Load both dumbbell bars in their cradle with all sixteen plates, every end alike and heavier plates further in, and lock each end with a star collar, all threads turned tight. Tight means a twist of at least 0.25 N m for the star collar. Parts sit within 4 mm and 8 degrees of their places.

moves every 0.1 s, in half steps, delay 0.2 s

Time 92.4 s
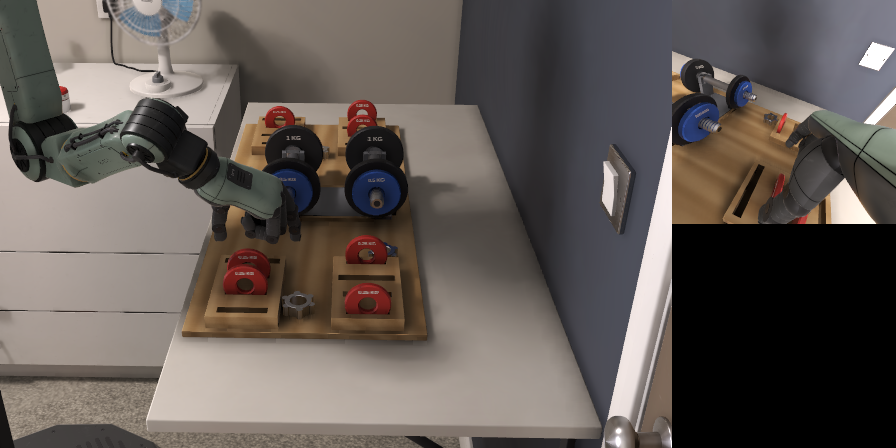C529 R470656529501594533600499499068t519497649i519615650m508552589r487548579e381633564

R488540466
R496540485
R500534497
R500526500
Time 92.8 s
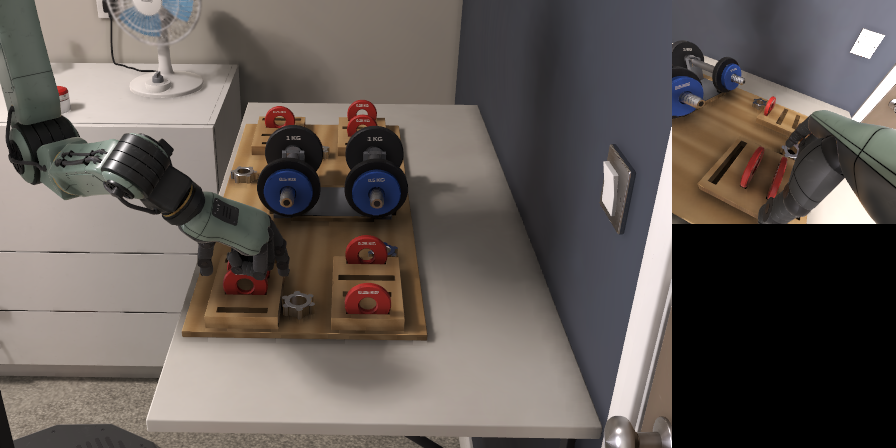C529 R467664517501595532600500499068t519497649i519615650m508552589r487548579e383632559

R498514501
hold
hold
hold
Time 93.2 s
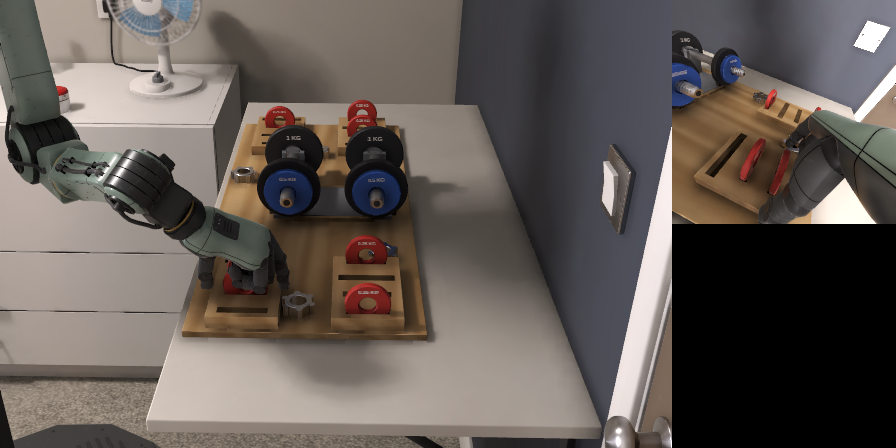C529 R467669517500595532600500499068t519497649i519615650m508552589r487548579e382633559

hold
hold
R503500500
hold
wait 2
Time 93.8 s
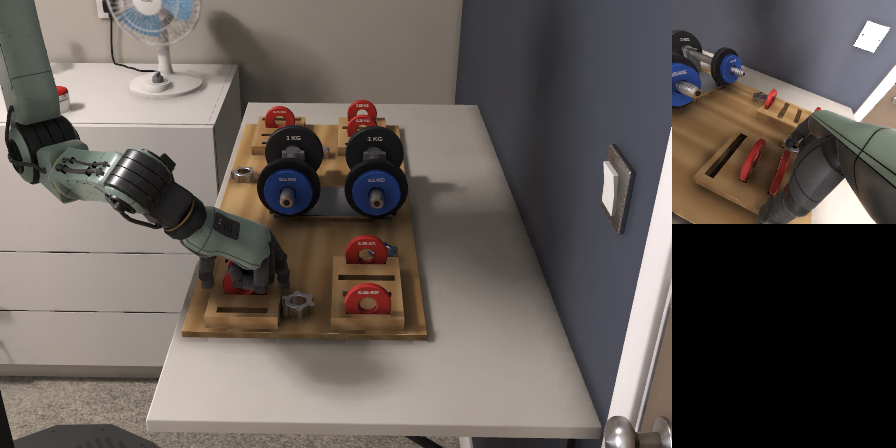C529 R467669517500595531600500499068t519497649i519615650m508552589r487548579e382633560

Rt500503500i500496500
Rt500505500i500495500
Rt500505500i500495500
Rt500505500i500495500
Rt500505500i500495500
Rt500504500i500495500
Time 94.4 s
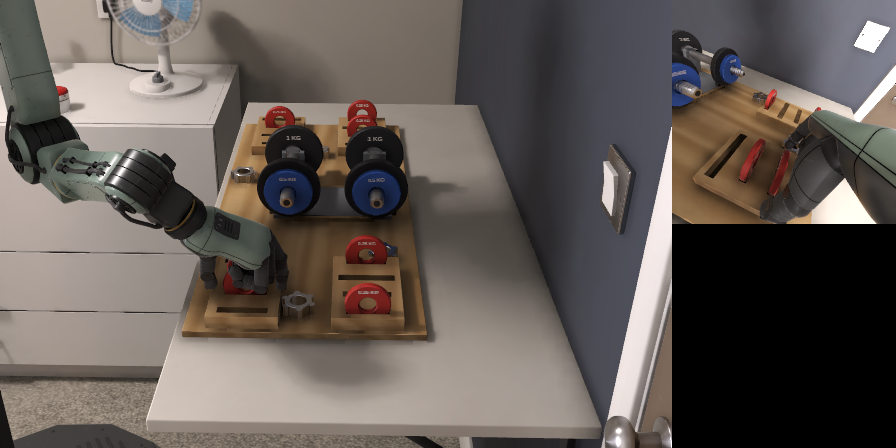C529 R467669517500595531600500499060t519502649i519610650m508552589r487548579e382633559

Rt500504500i500495500
Rt500504500i500495500
Rt500504500i500495500
Rt500504500i500495500
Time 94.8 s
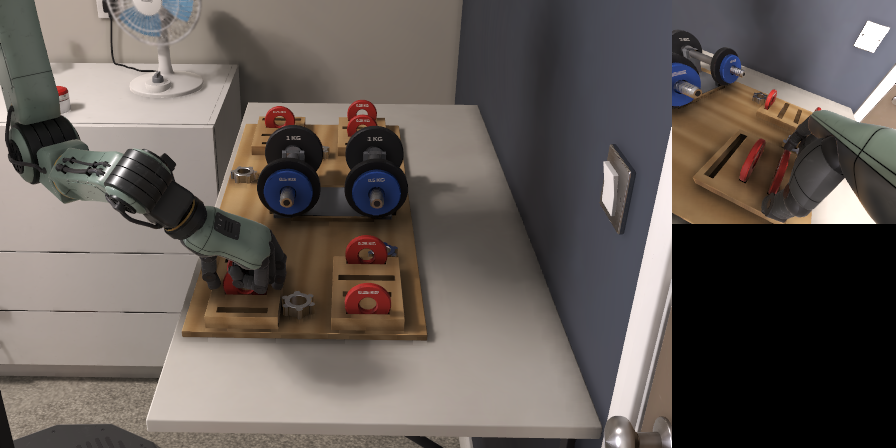C529 R467669517500595531600500499051t519507649i519603650m508552589r487548579e382633559

Rt500504500i500495500
Rt500504500i500495500
Rt500499500i500495500
Rt501505500i501495500
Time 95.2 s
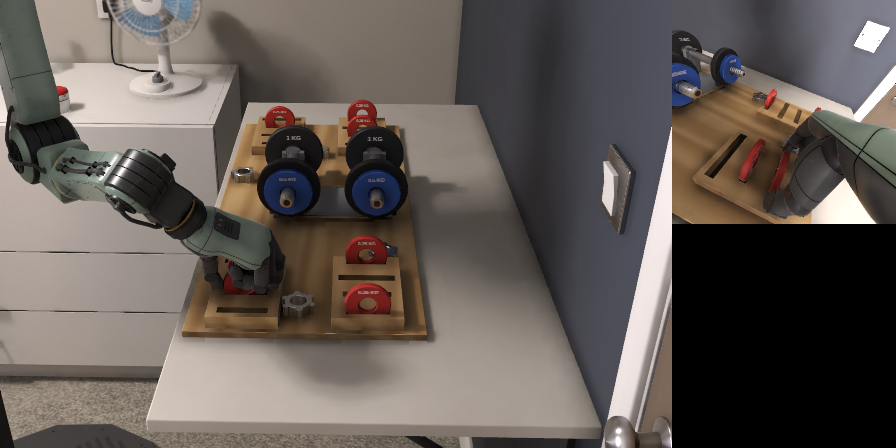C529 R467669517500595531600500499044t519511649i519597650m508552589r487548579e382633560

Rt501517499i502484499m500500497r500500497
Rt501529496i503474495m500500496r500500496
R498492501t501531495i503472494
R498480501t502532495i503469494m500500496r500500497
R501460502m500500496r500500497
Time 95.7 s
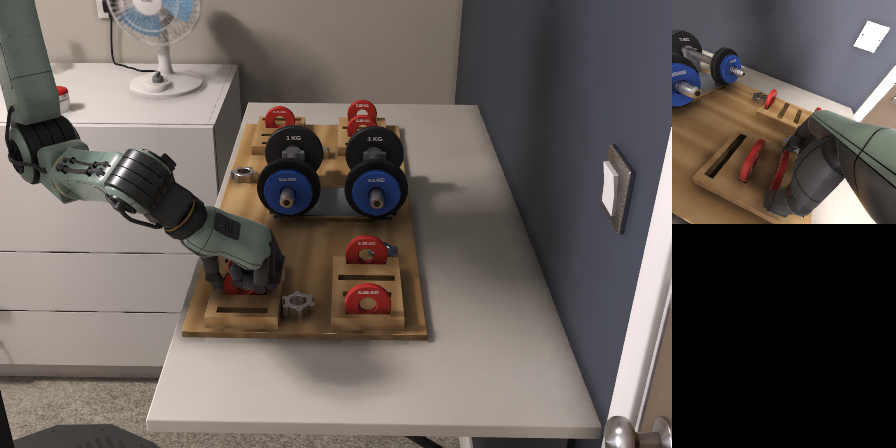C529 R467669517500595531600500499041t519513649i520595650m508552587r487548577e382633559

R502438503i504470494m500500496r500500497
R508426514m500500496r500501497
R516426530m500500496r500501497
R521442549
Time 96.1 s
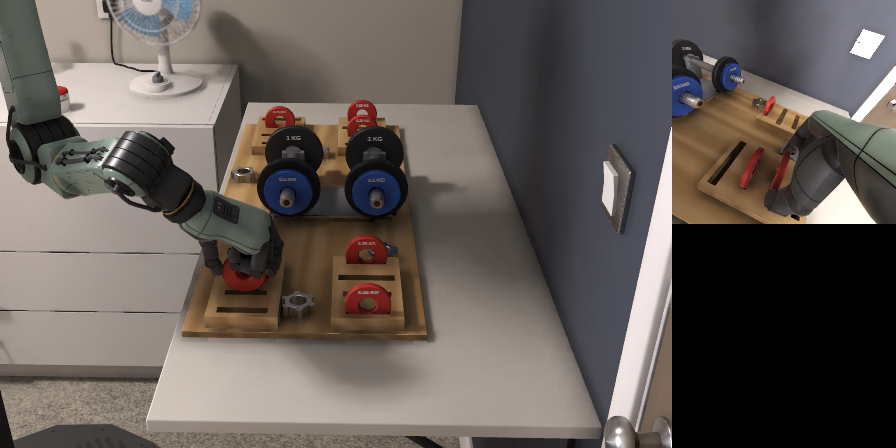C529 R467661518501595531600500498041t519513649i518594650m508552582r487548573e383632559

R523464564m500501497r500501497
R522488579
R522508592
R524522598m500501499r500502499
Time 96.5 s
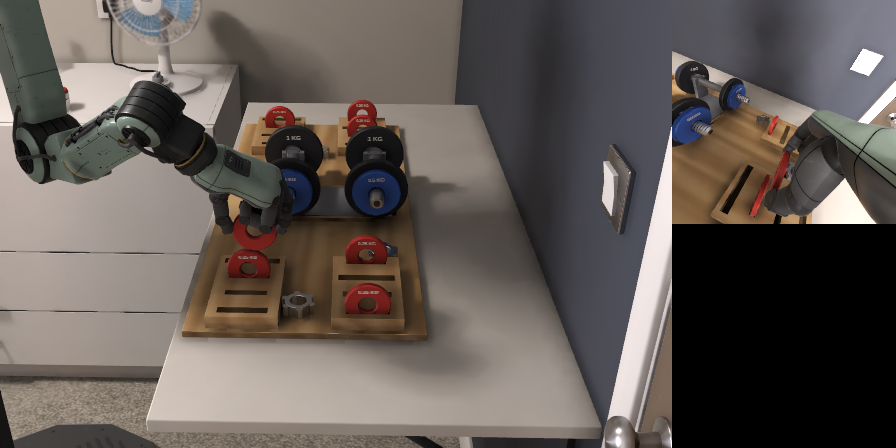C529 R471648528500595531600500498041t518513649i519595650m508553577r487550570e385632560

R523532599
R522534595
R519532585
R514526566
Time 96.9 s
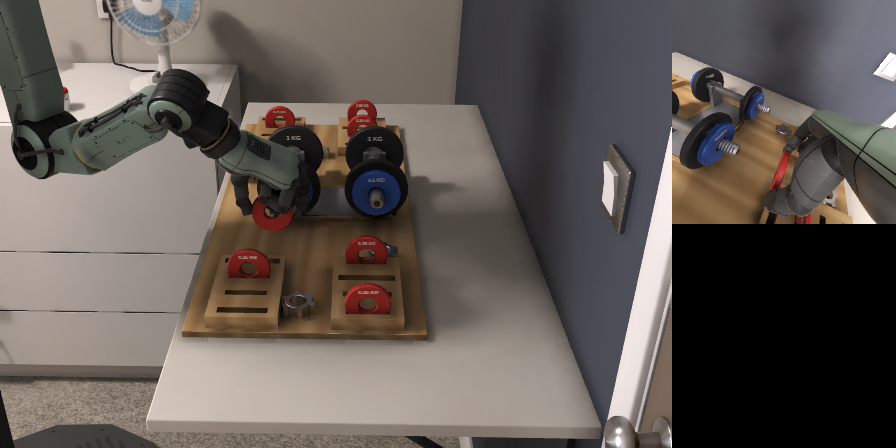C529 R477653549500595531600501499042t518513649i519595650m508554576r487552568e380634569

R508518542
R505510522
R502504509
hold
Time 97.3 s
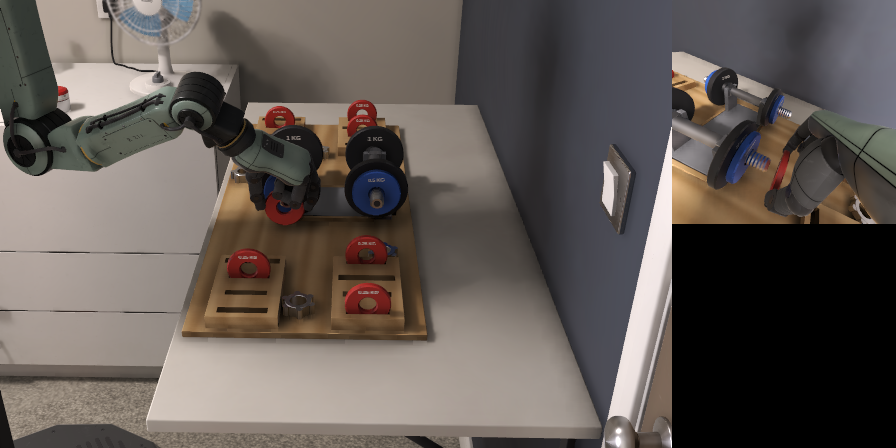C529 R480659564500595531600501499042t519513649i519595650m508554576r487552568e375635574

R500498500
hold
hold
R499498508
R500496516
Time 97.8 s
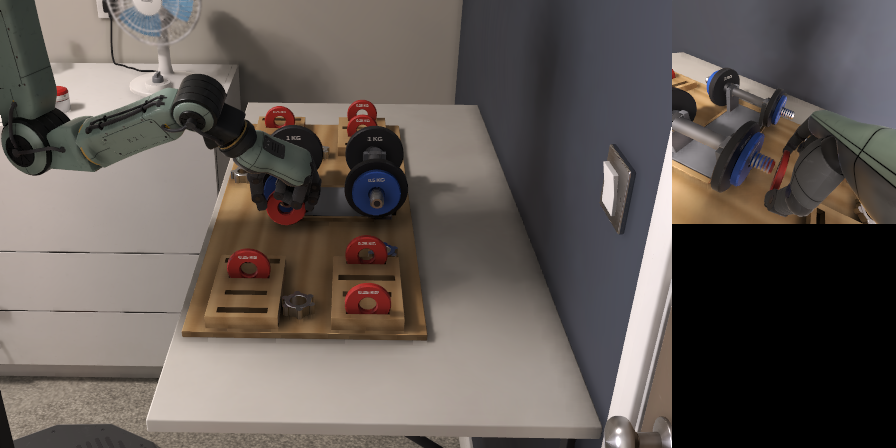C529 R480660566500595531600500499042t519513649i519595650m508554576r487552568e375635574

R499496518
R499498518
R499500511
hold
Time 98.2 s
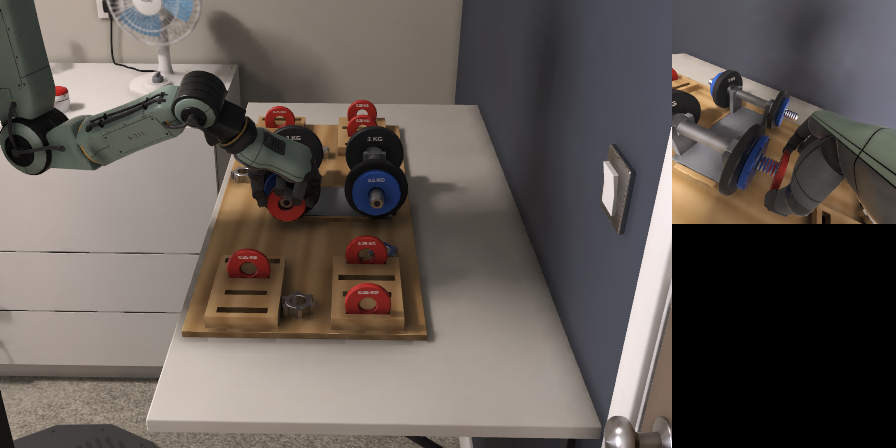C529 R480659569500595531600500498042t519513649i519595650m508554576r487552568e374635575

hold
R499498508t504532495
R501498517
R500498526
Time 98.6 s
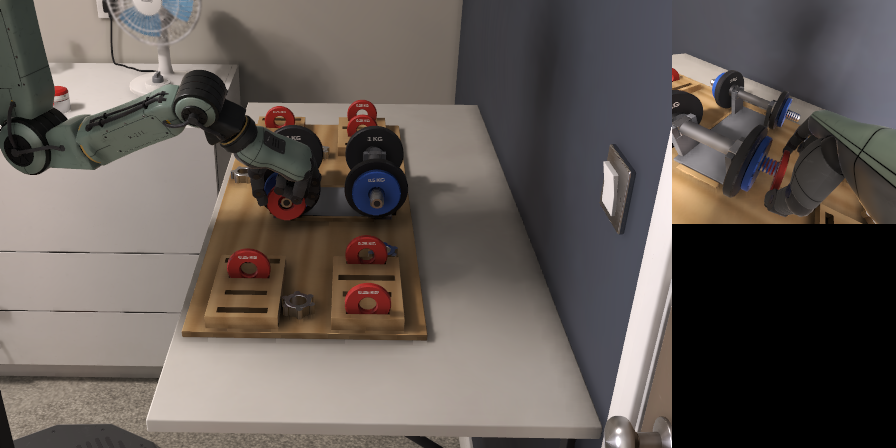C529 R480659570500595531600500499042t519513649i519595650m508554576r487552568e373635575

R499498531
R500498526
R500498516
R499498508
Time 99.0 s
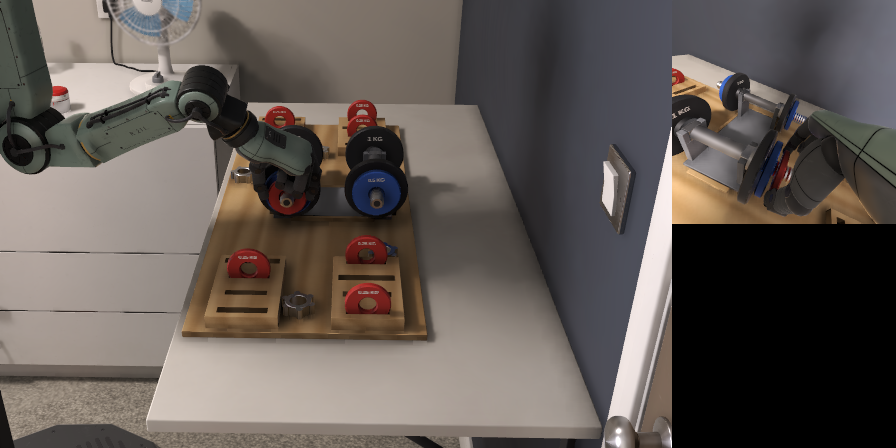C529 R480660576500595531600500499042t520514649i519595650m508554576r487552568e372635576

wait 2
Rt502524497i503477496
R500498500t501508500i501492500
Rt500499500i500501500
R500498497
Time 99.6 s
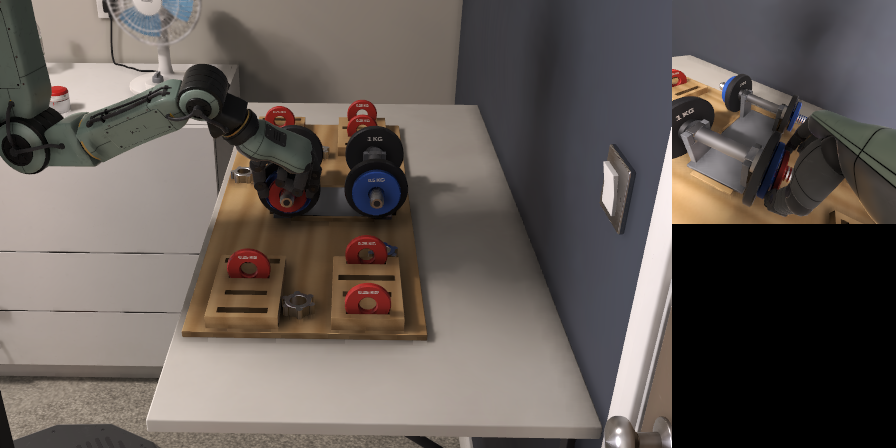C529 R480659577500595531600500499042t519514649i519595650m508554576r487552568e371635576

Rt500499500
R499496496i501500500
R498494488t500498500i500502500
R500490477t501494500i500508500m500499504r500498503
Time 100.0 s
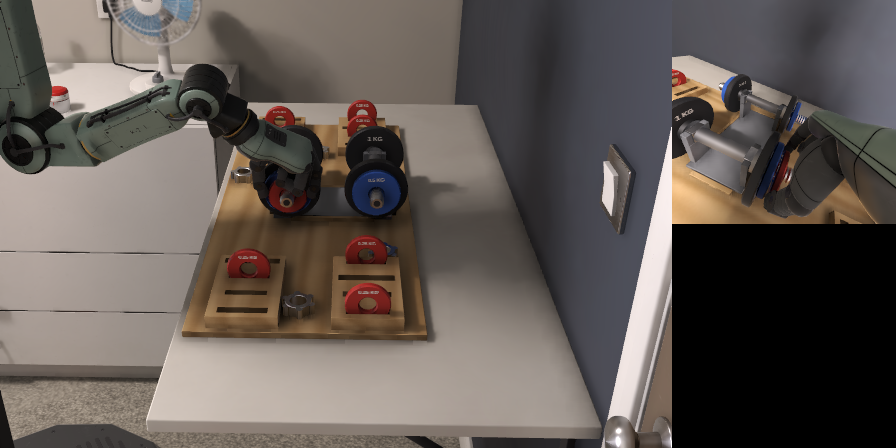C529 R480659577500595531600500499045t518511649i519597650m508554576r487552568e372635576

R496486457t501493500i500511500m500498508r500497507
R490484439t501496500i501507500m500498509r500497508
R483488421m500500508r500499507
R477492411t500501500i500499500m500500506r500500505
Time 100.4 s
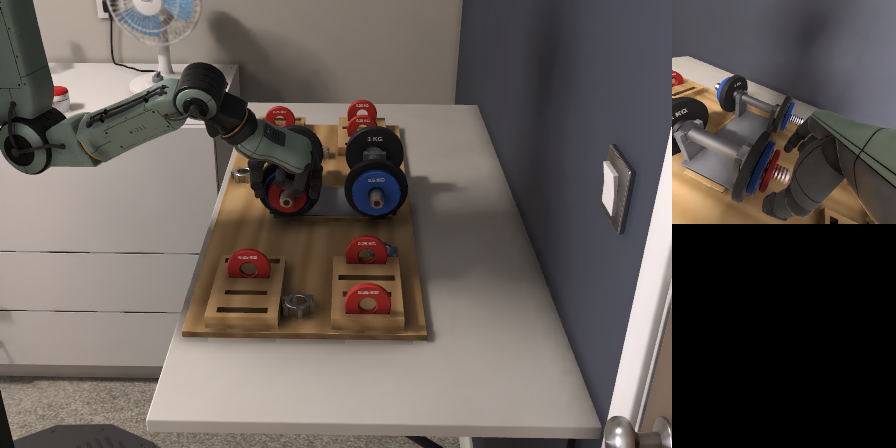C529 R480657573501595531600500499051t519508649i519602650m508553578r487551569e373635575

R474498406498500501500
R471504406m500500502r500500502
R469514410
R470520414
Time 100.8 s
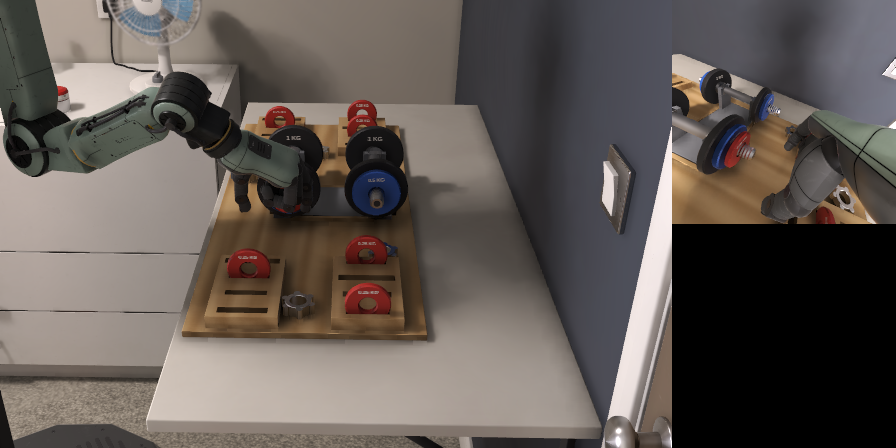C529 R475655552501595531600500498054t519506649i519607650m508552589r487549578e376635571

R474528429
R480532447
R489538470
R496540488
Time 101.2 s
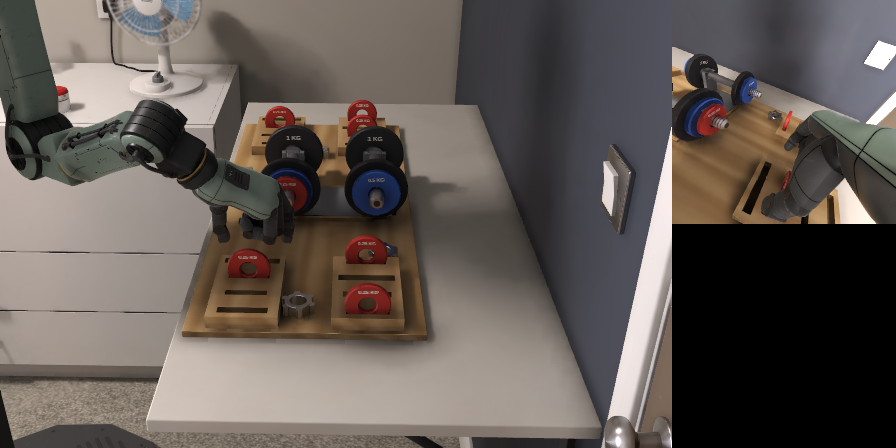C529 R469659534501595532600500499054t519506649i519606650m508552589r487549579e378634567

R499534498
R498524501
R498512501
hold
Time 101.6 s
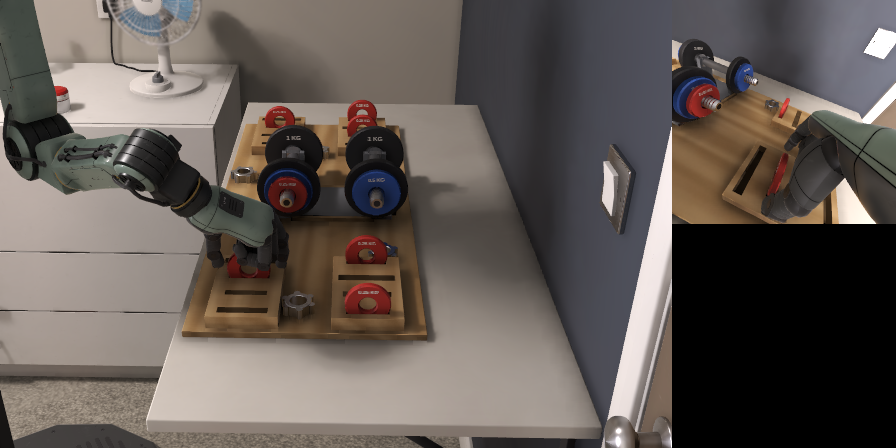C529 R467667529500595531600500499054t519506649i519606650m508552589r487549579e378634566

hold
R500500500t500501500
Rt500504500i500496500
hold
Rt500504500i500496500
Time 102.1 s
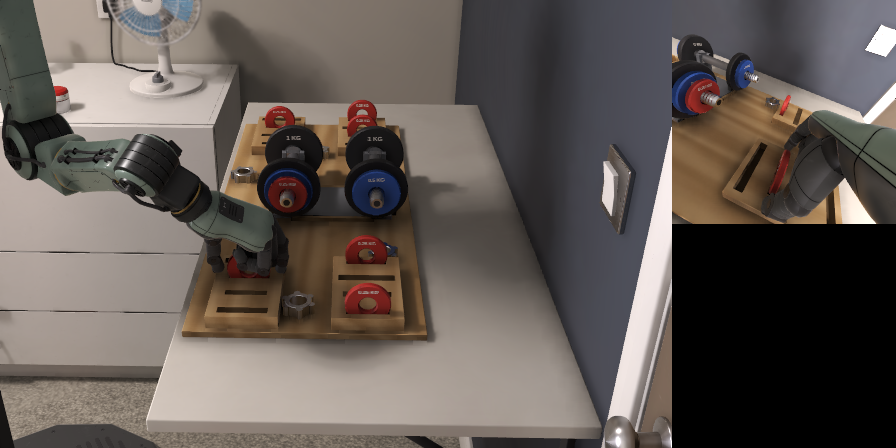C529 R467669529500595531600500499054t519506649i519606650m508552589r487549579e377634567

Rt500504500i500496500
Rt500504500i500496500
Rt500504500i500496500
Rt500499500i500496500
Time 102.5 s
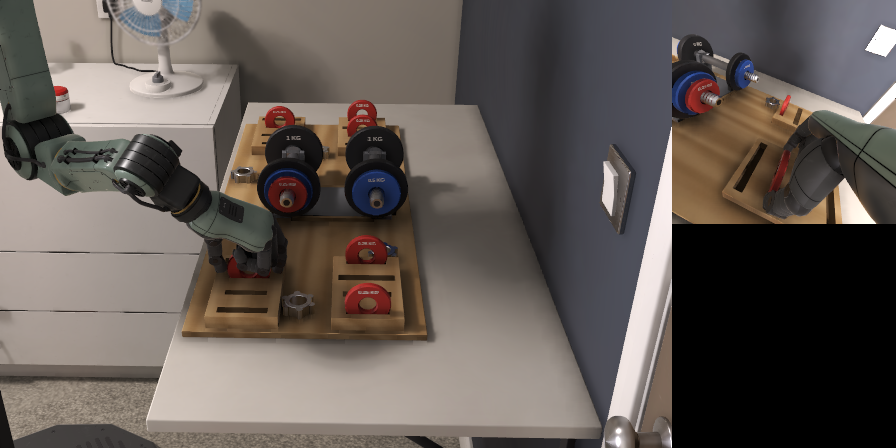C529 R467669529500595531600500498047t519511649i519601650m508552589r487549579e377634567

Ri500495500
Rt500501500i500499500
Rt500513499i501490499m500500498r500500499
Rt501524497i502479497m500500496r500500496
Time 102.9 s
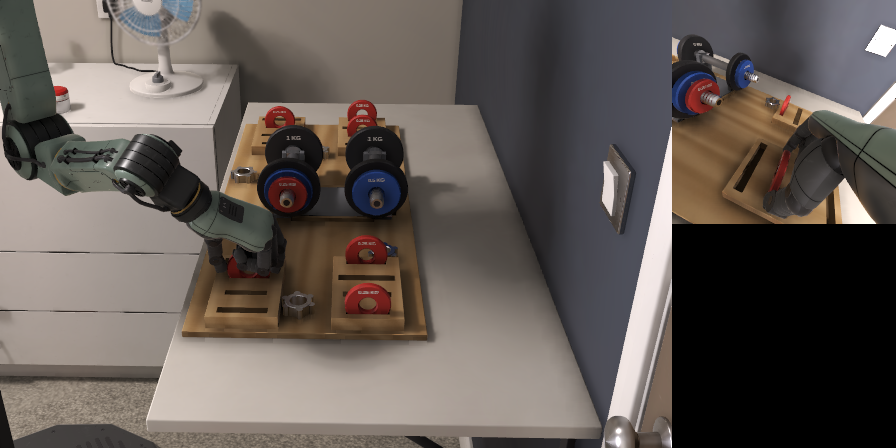C529 R467669529500595531600500498044t519511649i519597650m508552589r487549579e377634567

R500498500t502531495i504471494
R500488500m500500496r500500496
R502474499t503531495i504469494m500500496r500500497
R503458500m500500496r500500497
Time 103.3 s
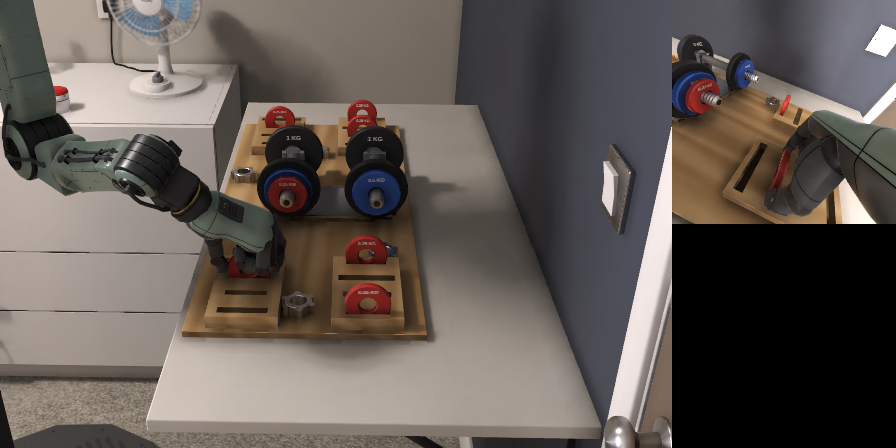C529 R467669529500595531600500498040t519514648i519596650m508552586r487549576e377634567

R504452505m500500496r500501497
R517456512
R534466524500500497500m500500496r500501497
R558478541502500496500
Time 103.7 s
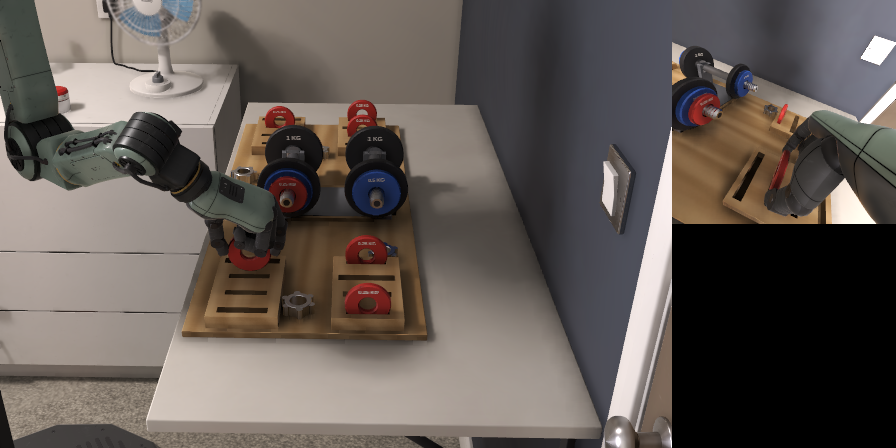C529 R468660530500595531600500498040t519514649i520595650m508552580r487549572e379634566

R577488551501500494500m500501497r500501497
R583496556
R583500559501500494500
R584504558
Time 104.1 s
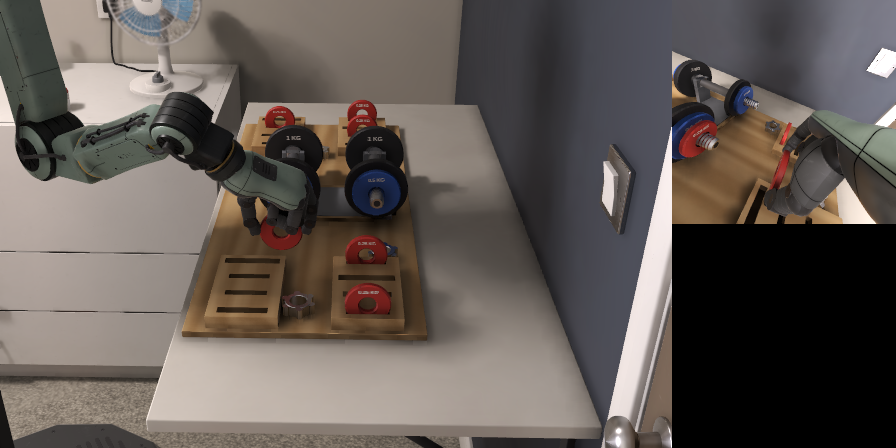C529 R482656539503595531600498499041t519514649i520595650m508553576r487551569e384633565

R584506558501500494500
R584508558
R583508556499502496500
R577506551499502496500
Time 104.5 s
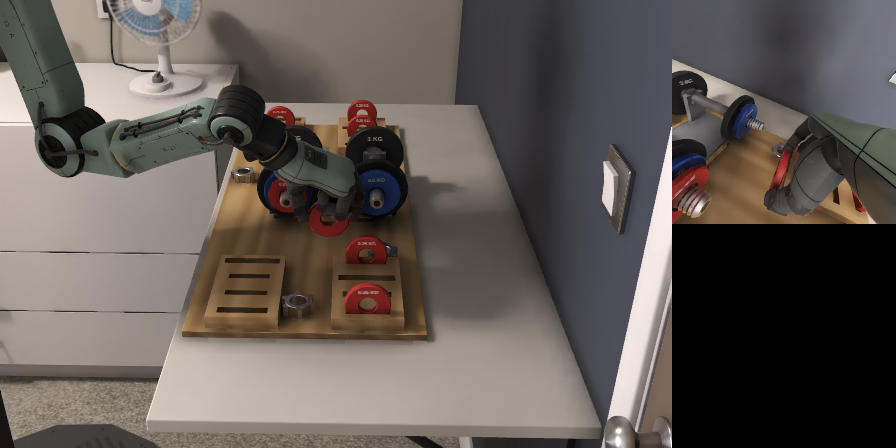C529 R501658553505595531600495499041t519514649i520595650m508553576r487551568e392631565

R566506545
R545504531
R527500517
R512498508
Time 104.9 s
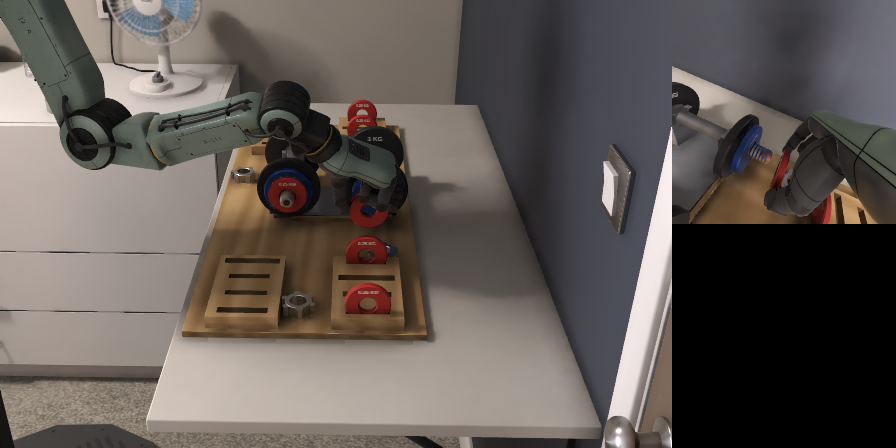C529 R516659563506595531600494499041t519514649i520595650m508553576r487551568e403628566

R504498502
hold
Rt504532495i503470494m500501500r500501499
hold
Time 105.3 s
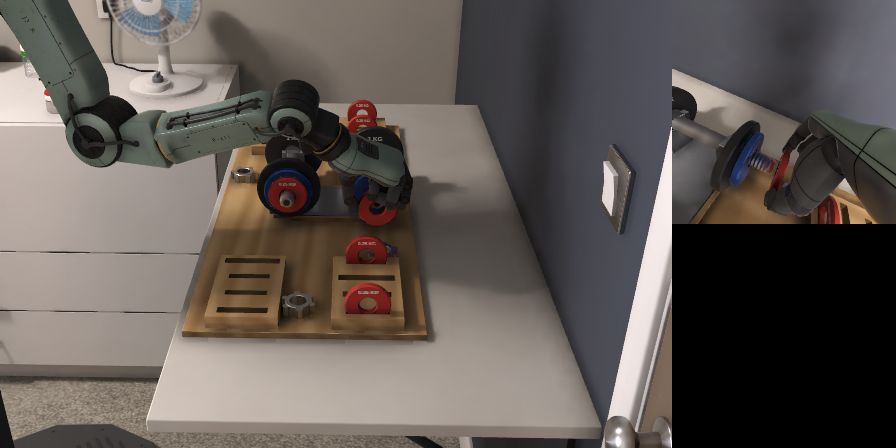C529 R520660565507595531600494498041t519514649i520595650m508553576r487551568e405627566

hold
R499498508
R498496517
R499496521
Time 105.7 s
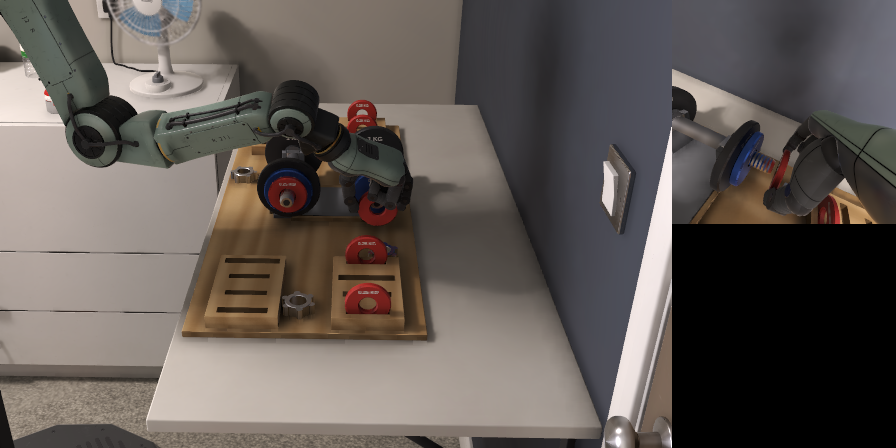C529 R520660565507595531600493498041t521514649i519595650m508554576r487552567e405627566

R501498520
R499500511
hold
hold
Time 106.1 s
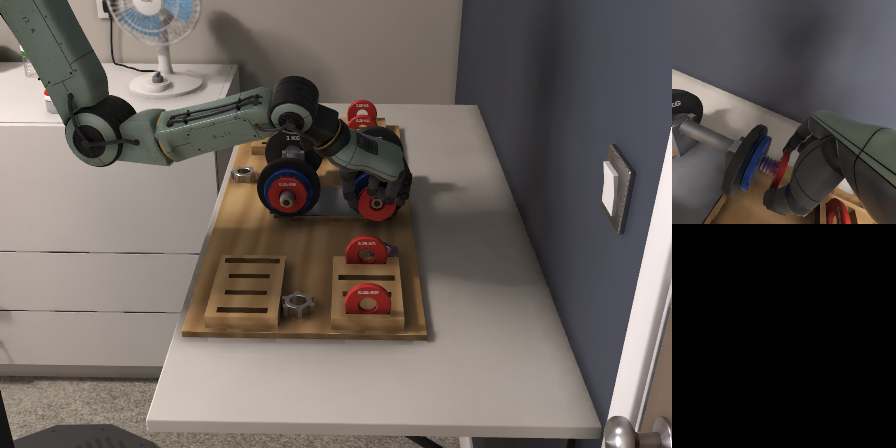C529 R520660569507595531600493498041t521514649i519595650m508554576r487552567e405628568

R500498500
hold
R499498508t501532494
R500498516
R500498526
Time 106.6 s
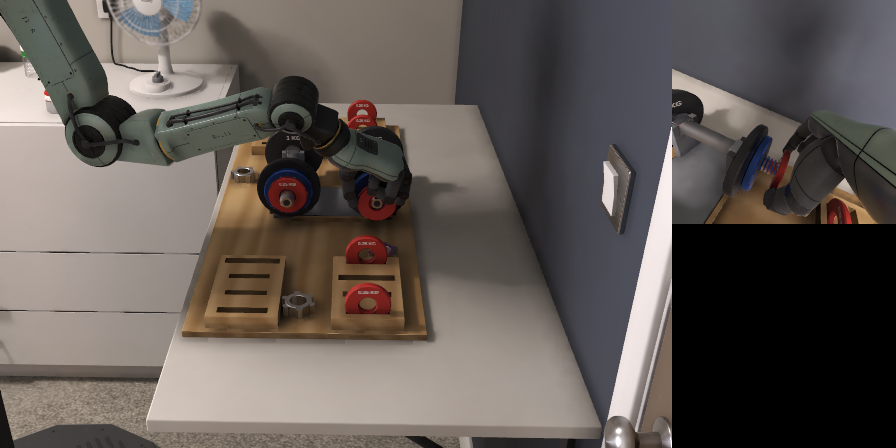C529 R520660569507595531600493498041t521514649i519595650m508554576r487552567e404628568

R501498530
R499498524
R500498516
R501498507
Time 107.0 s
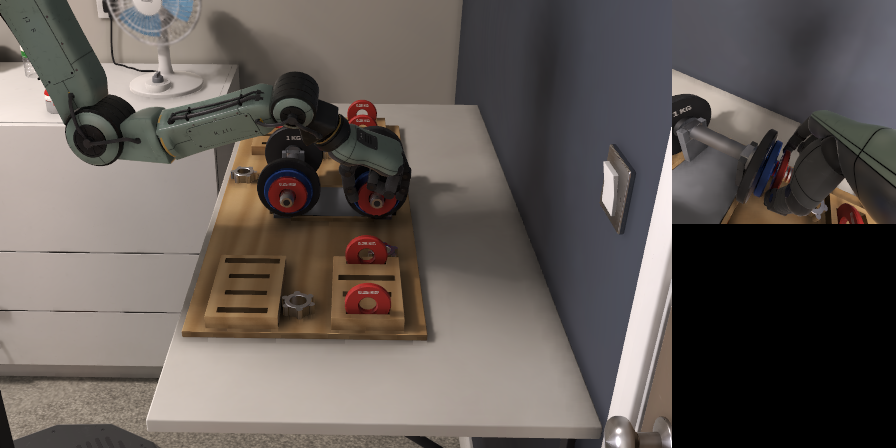C529 R520660575507595531600493498041t520514649i519595650m508554576r487552567e404628570

R500498503
hold
hold
Rt502516498i502484498
R500500500t501500500i500499500
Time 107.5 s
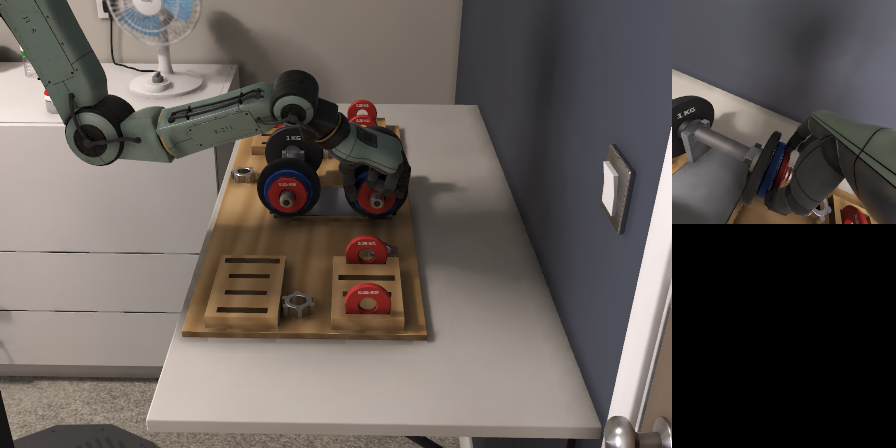C529 R520660577507595531600493498041t519515649i519595650m508554576r487552567e404628570

R499498498t500499500i500501500
hold
R500498497t500501500i500501500
R501498494t501500500
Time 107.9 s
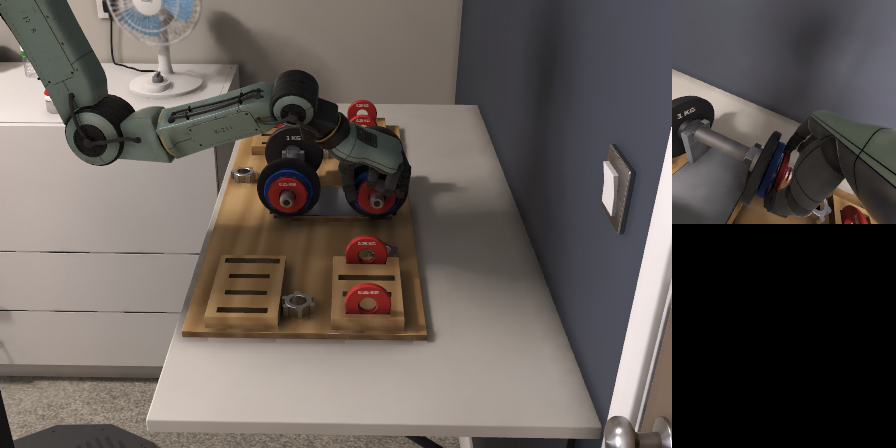C529 R520659576507595531600493498045t519512649i519597650m508554576r487552567e404628570

R500494487t500496500i500505500m500500501r500500501
R498490478t500493500i500508500m500499506r500498506
R499488473494500499500t500493500i501508500m500500507
R498488471488500502500t500497500m500500507r500499506
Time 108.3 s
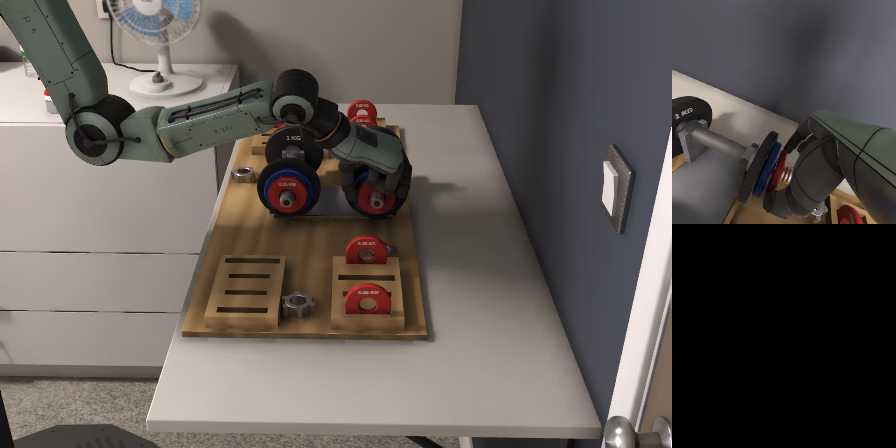C529 R520658574507595531600493498048t519510649i519600650m508554577r487552568e404628570

R497488467481500502500m500500506r500499506
R495488465473502501500m500499505r500499506
R495490465466502502500m500499504
R495494468464500503500m500499503
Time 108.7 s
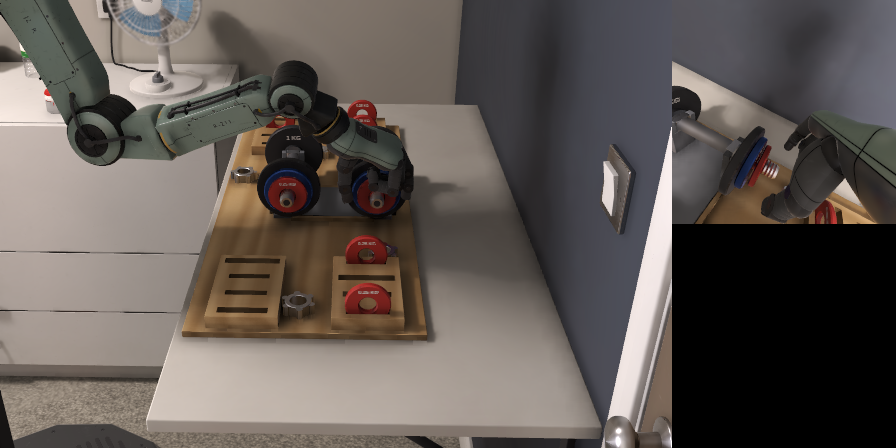C529 R519656567507598520600494499056t519505649i520607650m508553586r487549576e405628569

R495496471464500503500
R496498473464502503500
R496500475464502503500
R494502477463500504500
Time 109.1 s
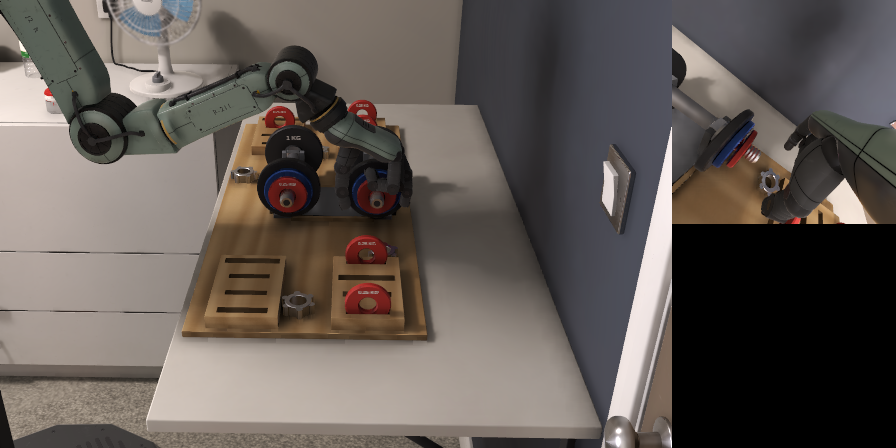C529 R518655558505600493600495499055t519505649i520607650m508552590r487549579e405628570

R494504477463500504500
R495506478464502503500
R495510478463502501500
R495514478463502501500
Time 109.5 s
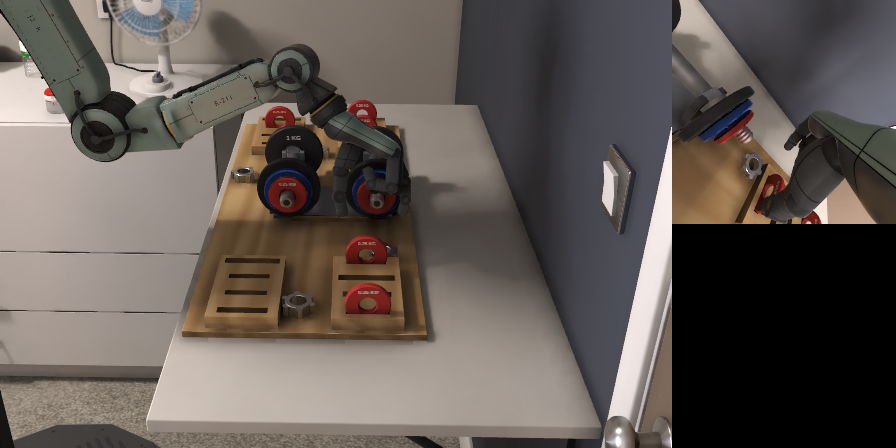C529 R517655552502594466600498499055t519505649i520607650m508552590r487549579e405628573

R494516479464500503500
R495520481467500503500
R495524484473500501500
R496528488480500501500
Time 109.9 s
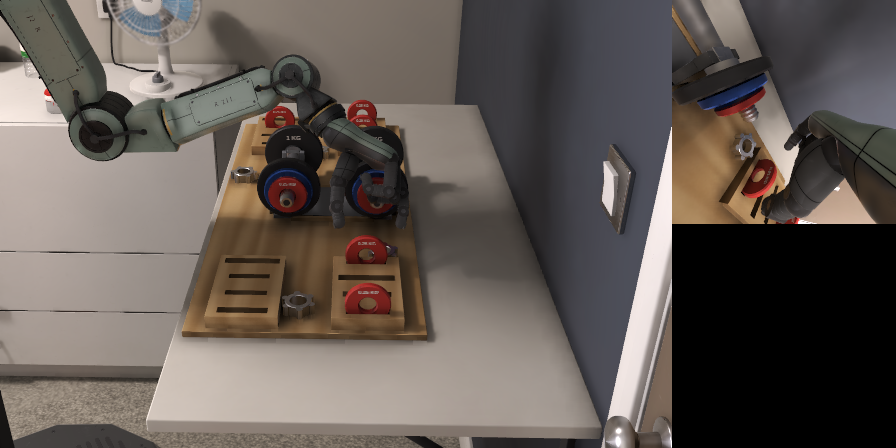C529 R516657546500583444600499499055t519505649i520607650m508552590r487549579e402629576

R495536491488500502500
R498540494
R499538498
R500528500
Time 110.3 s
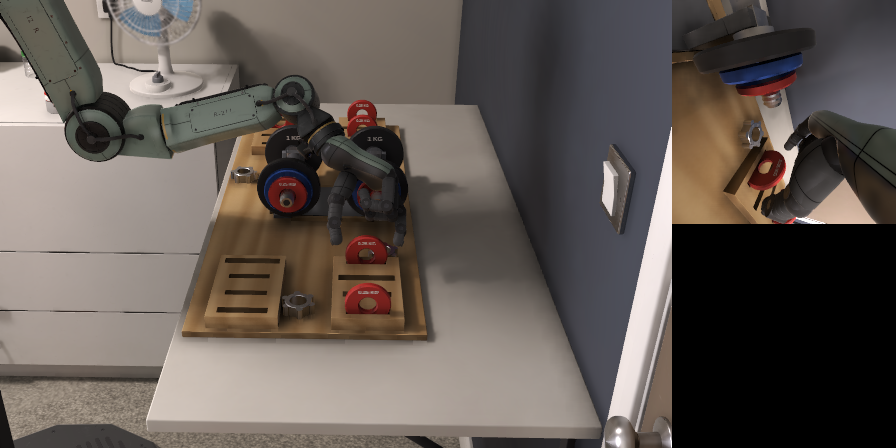C529 R515664542498573432600501499055t519505649i520607650m508552590r487549579e400630577

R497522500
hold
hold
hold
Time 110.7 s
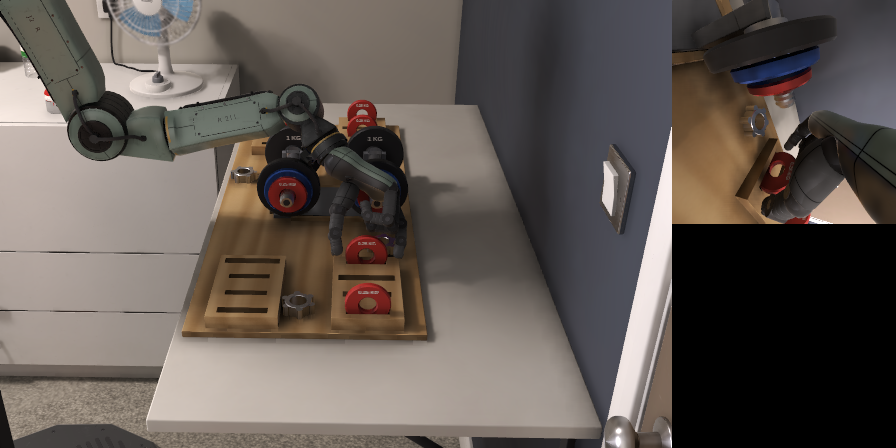C529 R515669543496576435600503497055t519505649i520607650m508552590r487549579e402629577

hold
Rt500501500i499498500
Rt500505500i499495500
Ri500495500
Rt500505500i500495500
